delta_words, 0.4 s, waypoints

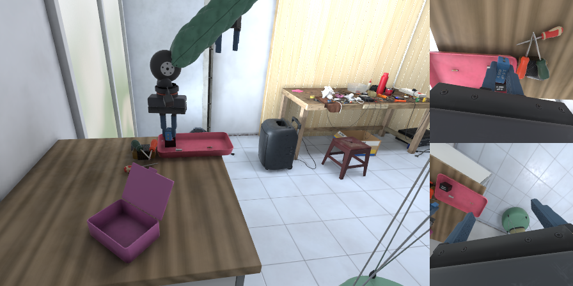R 53 99 1017, 0 100 0, 59 0 81, 110. L -134 332 713, 0 100 0, -100 0 1, 19. Camera 434, 2 45 89, 100 -4 0

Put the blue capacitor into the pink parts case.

R right 1 near 1 tipaway 0 L left 74 near 124 cw 15 close 19
